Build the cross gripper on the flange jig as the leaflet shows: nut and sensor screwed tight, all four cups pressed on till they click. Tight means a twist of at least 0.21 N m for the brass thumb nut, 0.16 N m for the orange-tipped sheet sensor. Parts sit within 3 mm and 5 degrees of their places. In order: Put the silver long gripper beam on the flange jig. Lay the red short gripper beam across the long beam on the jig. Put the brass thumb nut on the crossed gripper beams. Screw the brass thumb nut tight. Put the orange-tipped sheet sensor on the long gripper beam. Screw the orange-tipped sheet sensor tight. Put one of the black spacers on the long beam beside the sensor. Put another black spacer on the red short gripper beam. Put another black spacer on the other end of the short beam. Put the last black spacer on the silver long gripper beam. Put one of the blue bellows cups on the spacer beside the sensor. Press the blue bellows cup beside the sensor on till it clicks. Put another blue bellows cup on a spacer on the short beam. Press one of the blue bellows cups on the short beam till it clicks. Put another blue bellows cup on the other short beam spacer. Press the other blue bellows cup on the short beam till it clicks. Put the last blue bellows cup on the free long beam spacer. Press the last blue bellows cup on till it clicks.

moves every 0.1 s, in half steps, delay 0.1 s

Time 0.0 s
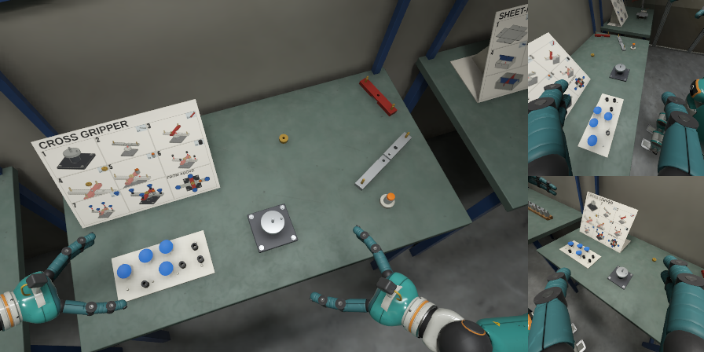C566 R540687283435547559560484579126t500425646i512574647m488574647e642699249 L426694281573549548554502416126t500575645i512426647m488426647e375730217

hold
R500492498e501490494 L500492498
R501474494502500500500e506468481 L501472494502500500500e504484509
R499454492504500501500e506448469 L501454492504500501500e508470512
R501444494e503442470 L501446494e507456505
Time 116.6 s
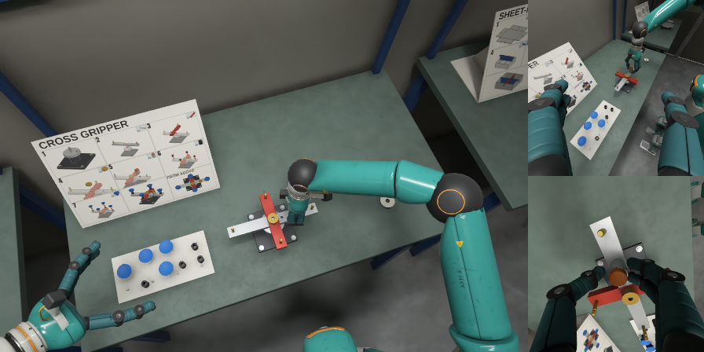C566 R526755333500600500520500402030t500476646i512523647m488523647e591666309 L440678276558548566574503433126t500575645i512426647m488426647e411715200

R500500500502386498500e509516508
R500500498502386498500
R498500498502386500500
R498500498500386500500
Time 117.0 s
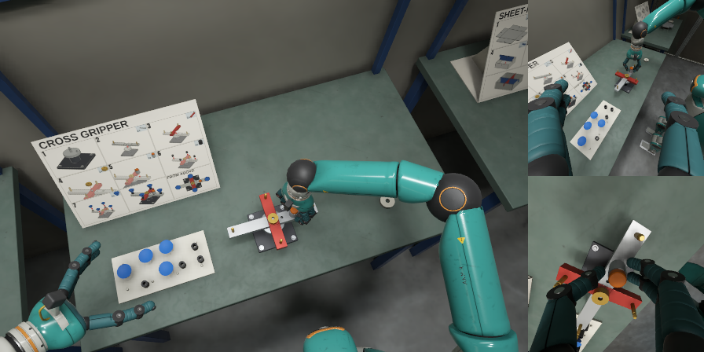C566 R526755333500600500588500452030t500476646i512523647m488523647e593670311 L440678276558548566574502433126t500575645i512426647m488426647e411715200

R500500498500386498500e507514506
R500500498502386498500
R500500498502386500500
R502500498500384500500
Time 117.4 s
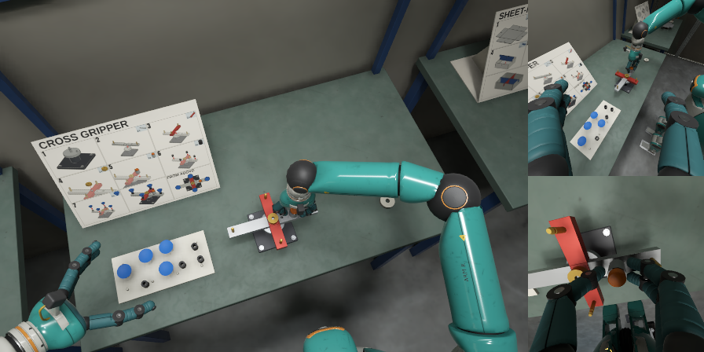C566 R526755333500600500596500526030t500476646i512523647m488523647e594672312 L440678276558548566574502433126t500575645i512426647m488426647e410715200

R502502498500386498500
R502500500502386498500e504510503
R500500500500386500500
R500500498500386500500
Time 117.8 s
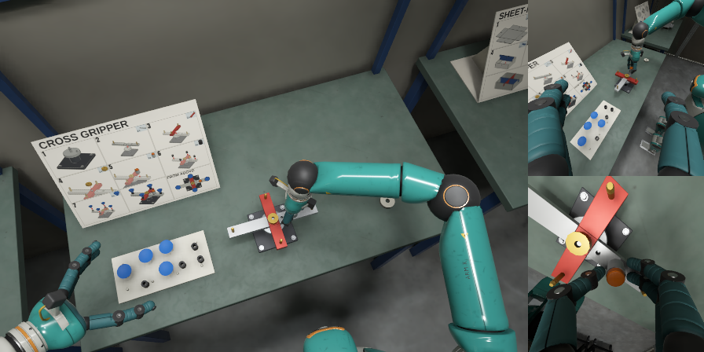C566 R526755333500600500542500591030t500476646i512523647m488523647e596676313 L440678276558548566574503433126t500575645i512426647m488426647e410715200

R502502498500386498500
R502500500502384500500e504508503
R502500502502386500500
R502500502500394498500
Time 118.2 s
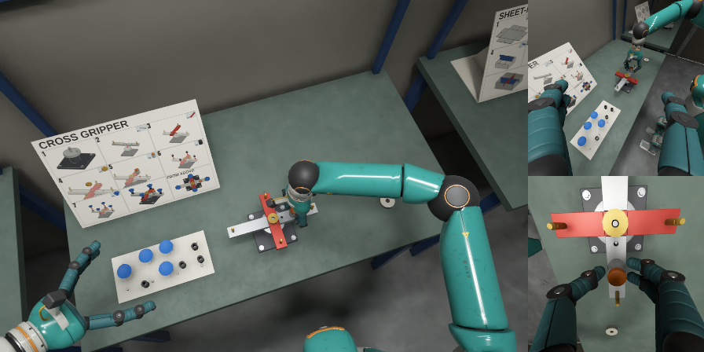C566 R527755333500600500448499586030t500476646i512523647m488523647e598680314 L440678276558548566574503433126t500575645i512426647m488426647e411715200

R500500500500434498500
R498500500500476500500
R500500500
hold
